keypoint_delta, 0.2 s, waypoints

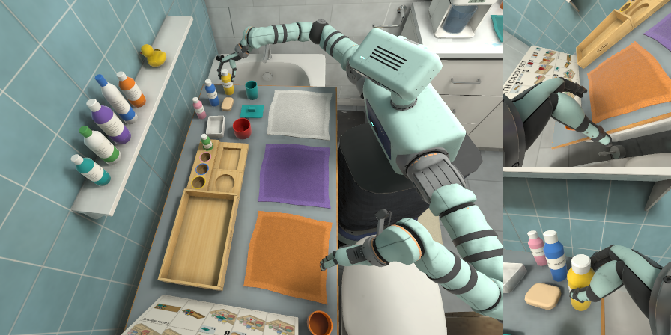R -207 811 924, -24 74 -63, -94 0 35, 39, tips 12 9 104, 18 61 106, 4 61 105. L 152 750 132, 0 100 0, 98 0 18, 81, tips 13 10 103, 18 -89 104, 3 -89 105. Base. Camera 1693, -10 86 49, 99 11 0

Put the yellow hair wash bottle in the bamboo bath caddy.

R501492500486500504514500494t501518497i499489497m500494499 L500500500500500500500500500 B501500501
